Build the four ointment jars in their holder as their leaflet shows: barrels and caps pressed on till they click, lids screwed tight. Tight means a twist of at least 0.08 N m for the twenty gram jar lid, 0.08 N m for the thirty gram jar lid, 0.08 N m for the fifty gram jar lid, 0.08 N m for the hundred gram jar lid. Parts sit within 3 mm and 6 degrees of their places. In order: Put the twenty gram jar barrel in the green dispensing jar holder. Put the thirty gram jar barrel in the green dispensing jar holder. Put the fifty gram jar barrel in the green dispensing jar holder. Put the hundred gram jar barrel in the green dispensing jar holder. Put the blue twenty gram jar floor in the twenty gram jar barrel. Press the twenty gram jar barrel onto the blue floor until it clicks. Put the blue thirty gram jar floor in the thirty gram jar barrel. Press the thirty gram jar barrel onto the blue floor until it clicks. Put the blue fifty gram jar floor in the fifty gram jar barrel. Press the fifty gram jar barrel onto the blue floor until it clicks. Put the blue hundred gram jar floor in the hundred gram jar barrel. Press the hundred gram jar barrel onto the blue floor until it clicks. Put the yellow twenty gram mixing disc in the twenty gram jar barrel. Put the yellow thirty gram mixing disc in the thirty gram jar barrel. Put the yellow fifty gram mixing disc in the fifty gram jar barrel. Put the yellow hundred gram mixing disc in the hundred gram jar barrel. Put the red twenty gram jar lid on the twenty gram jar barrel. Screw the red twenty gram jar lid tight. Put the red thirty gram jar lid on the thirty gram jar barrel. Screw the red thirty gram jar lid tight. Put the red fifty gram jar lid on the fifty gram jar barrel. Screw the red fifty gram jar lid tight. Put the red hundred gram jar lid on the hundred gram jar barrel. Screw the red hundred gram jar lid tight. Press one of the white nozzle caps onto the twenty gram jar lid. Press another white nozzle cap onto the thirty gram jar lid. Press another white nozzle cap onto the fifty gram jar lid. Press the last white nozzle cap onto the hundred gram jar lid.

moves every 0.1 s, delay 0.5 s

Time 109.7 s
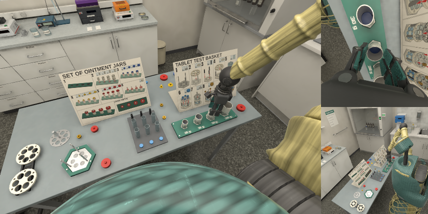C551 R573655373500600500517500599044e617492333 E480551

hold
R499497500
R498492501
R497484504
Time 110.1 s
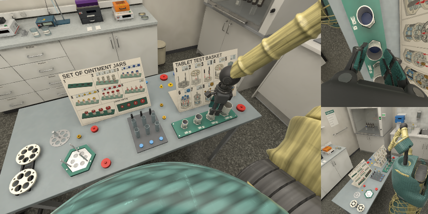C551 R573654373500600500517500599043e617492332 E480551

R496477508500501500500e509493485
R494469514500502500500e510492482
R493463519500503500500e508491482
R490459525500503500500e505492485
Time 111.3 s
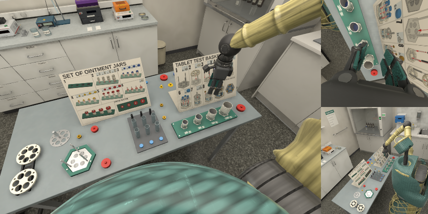C551 R565621393500600500524500597050e620485320 E480551

R483479545500504500503e478504523
R482486547501504500500
R481493548501504500500
R482501548501504500500
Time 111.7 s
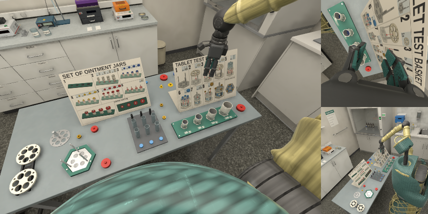C551 R560607408500600500530500596057e614484326 E480551

R482508548501504500500
R484518545501504500500e473524534
R485526541501504500500e475527533
R487534536501504500500e476529532
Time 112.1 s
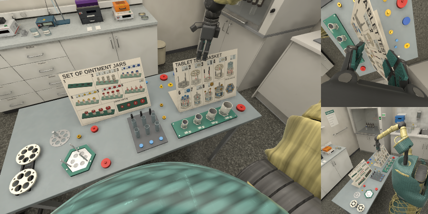C551 R552599428500600499535500594061e602486338 E480551

R487540532502504500500
R488545528502504500500
R489546525501504500500
R490547523501504500500
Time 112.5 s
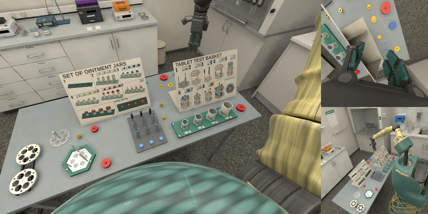C551 R545604449500600499541501591061e589496353 E480551

R490549521502503500500
R488550518502503500500
R487549515501503500500e482539518
R489547512501503500500e485538516
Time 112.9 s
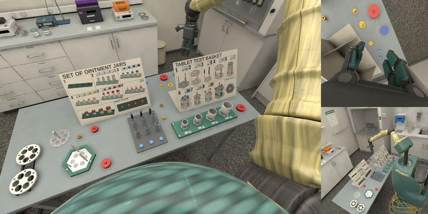C551 R538625464500600499547501588061e578511366 E480551

R491545510501503500500
R493537506
R496528503502501500500
R498517501
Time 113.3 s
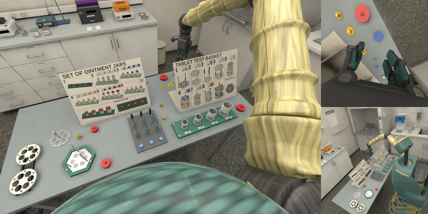C551 R533646473500600499552501586061e569528375 E480551

R499509500
hold
hold
hold
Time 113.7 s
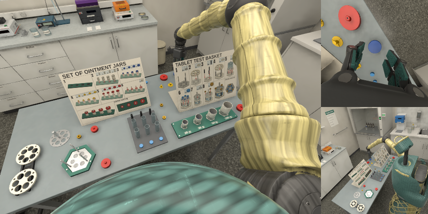C551 R530662476500600499554501584061e563540380 E480551

hold
hold
R500503499
R500506499
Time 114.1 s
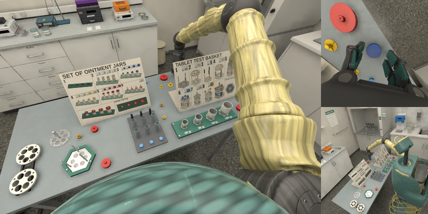C551 R530665476500600500554500584061e563542380 E480551

R499509499
R499510499
R499509498
R499506499
R500503499
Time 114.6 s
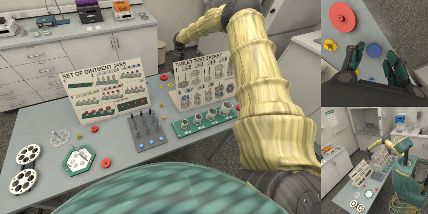C551 R530666476500600500554500584061e563543381 E480551

hold
R500499499500500500460
R499499500500500500460
R499500500500500500460
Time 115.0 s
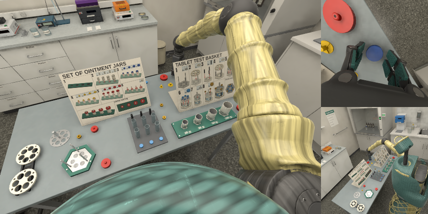C551 R530671476500600500554500584061e562545381 E480551

R500500499500500500460
R500500499500500500490
R500500500500500500490
R499500500500500499490
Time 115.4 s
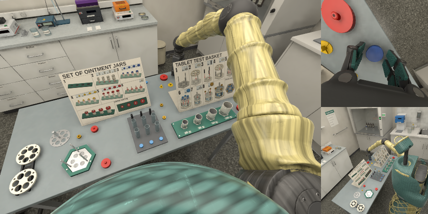C551 R530670476500600500554500584044e562545381 E480551

hold
hold
R500500499
hold
hold
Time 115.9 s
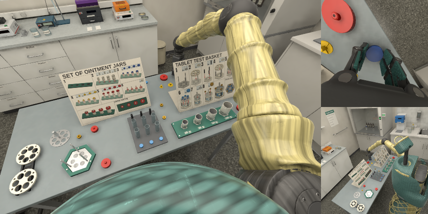C551 R530670476500600500554500584044e562545381 E480551

hold
R500497500
R500493499
R501484498500501500500
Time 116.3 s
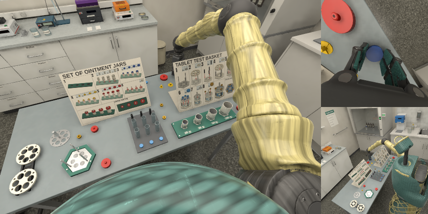C551 R530670476500600501554499584044e562545381 E480551

R502475496
R505465493500501500500
R508458489499502500500e517468489
R510453486499503500500
R513452483499503500500
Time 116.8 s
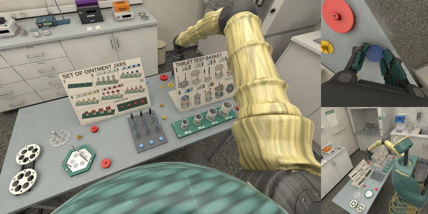C551 R530668475501600500555499584044e562542380 E480551

R514452481499503500500
R514452480499503500500
R516453479499503500500
R517453479499503500500e523466475
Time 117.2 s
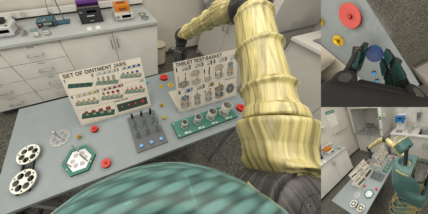C551 R533653472500600501557499582044e569528376 E480551

R517454478499503500500e523468474
R518455477499503499500e521469473
R519457476499503499500
R520460473499504500500
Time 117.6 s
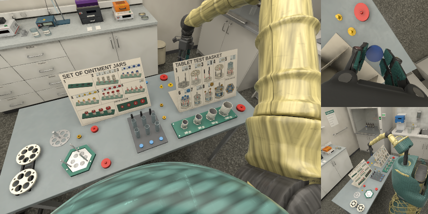C551 R540630463500600501561500579044e578510366 E480551

R523466469499504500500
R525473465499503499500
R526484462499503499500
R527494459499504500500e528485467
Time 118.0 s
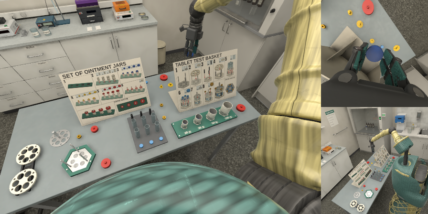C551 R547612454500600501564499577044e588496353 E480551

R527504458499504500500e529490470
R527512458499503500500e525492473
R525520459499503500500e521494477
R523525460499503499500e518496480
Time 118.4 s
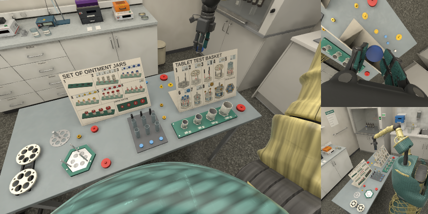C551 R557599440500600501568499573044e598485339 E480551

R523528462499503499500
R522530464499504500500
R521531465500503500500
R521533466500503499500e509502493
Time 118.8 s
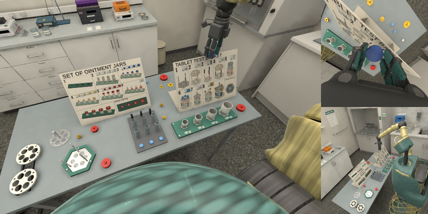C551 R569602422499600501572500569044e609481326 E480551

R519535468500503499500
R518537470500503500500
R516537474500503500500
R513535478
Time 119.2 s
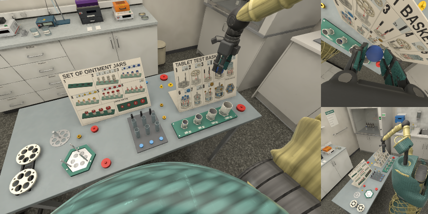C551 R579615406500600500576500565044e615480320 E480551

R509529484499501500500e500509512
R505522490e500509511
R502514495500501500500e498506508
R500508497e498503505
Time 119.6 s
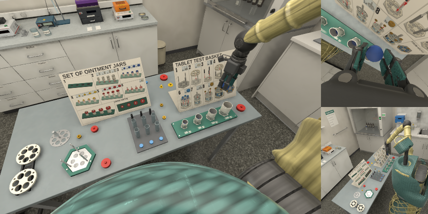C551 R588631392500600500578500562044e618482320 E480551

R499503499e499501503
Re499501502
R500501500
hold
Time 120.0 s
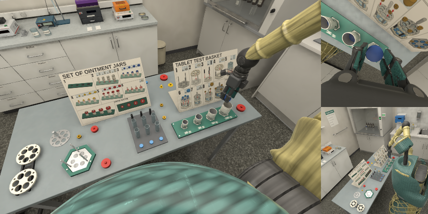C551 R592644386500600499580501560044e617486325 E480551

hold
hold
hold
R500501498
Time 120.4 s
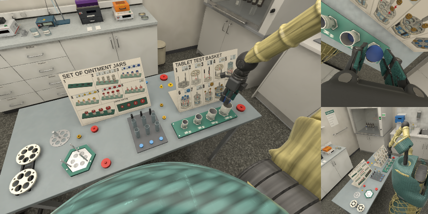C551 R592645386500600500580500560044e617486326 E480551

R501502497
R503502495
R504502494e502500498
R505503493e503500498
R505503493e502500499
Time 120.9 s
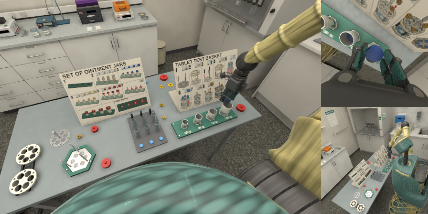C551 R592646385500600500580500560044e617487326 E480551

R503503495e501500499
R502503497500500499500e500501501
R501503498e499501502
R500503499
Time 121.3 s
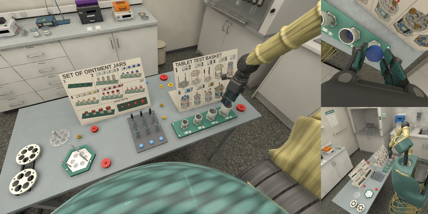C551 R594647383500600500580500560044e618487325 E480551

R499504499
R499504500
R499505500
R499505500
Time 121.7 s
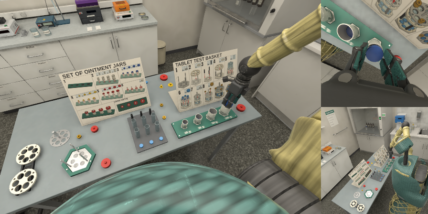C551 R595649381500600500580500560044e618487325 E480551

hold
hold
R500501499500500500510
R500501499500500500507
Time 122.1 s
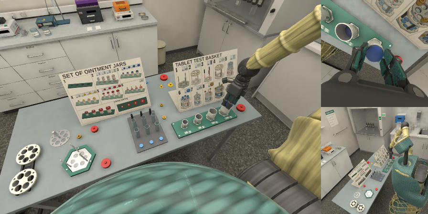C551 R595651381500600500580500560044e617488327 E480551

hold
R500500500
R500498500
R499495500
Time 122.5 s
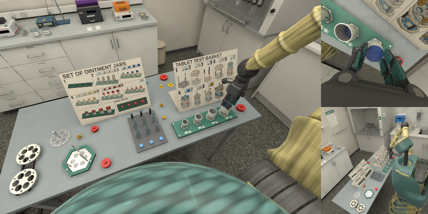C551 R595651382500600500580500560046e617488328 E480551

R499495500
hold
hold
hold
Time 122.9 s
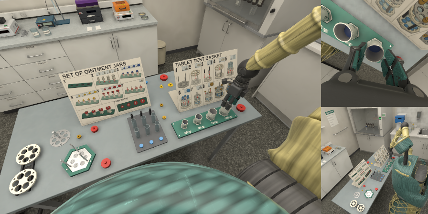C551 R595651381500600500580500560051e617488328 E480551

R500497499500500500504
R500494499500501500512
R499491500
R498491500500502500505
R499494500
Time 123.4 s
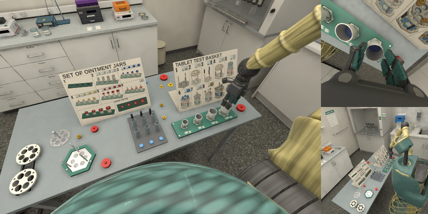C551 R595650381500600500580500560051e617488327 E480551

R499498500500501500500
hold
R499501499
hold
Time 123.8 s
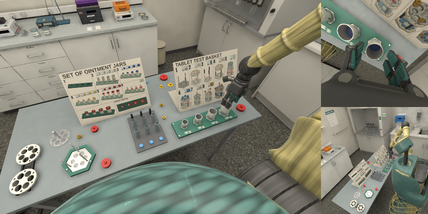C551 R595647382500600500581500559068e618486325 E480551

R500500500
R500500500
hold
hold
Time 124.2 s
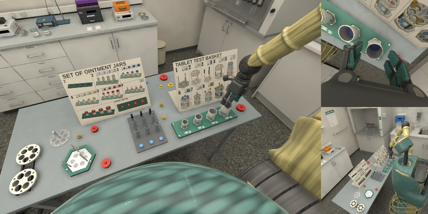C551 R595647382500600500581500558068e617486325 E480551

R499502500
R500506499
R500511499
R500515500
R500515500
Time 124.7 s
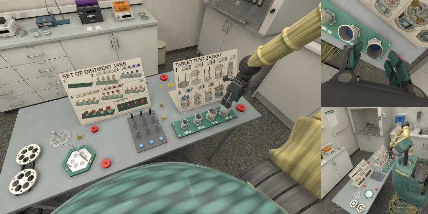C551 R595647382500600500581500558068e617486325 E480551

R500513500e498508511
R499510500e499506508
R499507499e498504506
Re499502502
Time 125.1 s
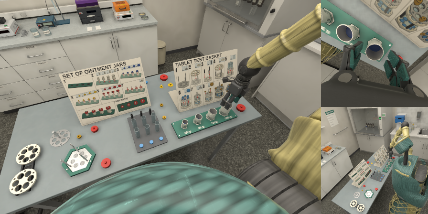C551 R595651381500600500581500558068e616488329 E480551

hold
R500499499500500500460
R500499500500500500460
R499500500500500500460
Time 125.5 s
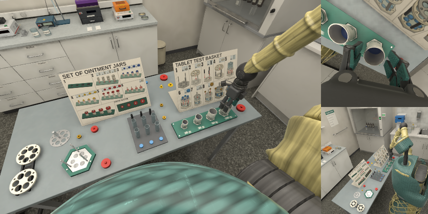C551 R595657381500600500581500558068e615491333 E480551

R499500500500500500460
R500500500500500500490
R500500500500500500490
R500500500500500500490
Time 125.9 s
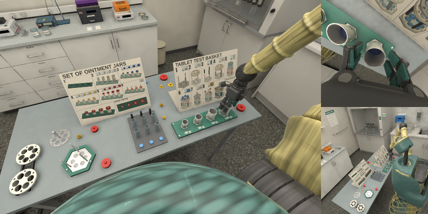C551 R595657382500600500581500558052e616491333 E480551

hold
hold
hold
hold
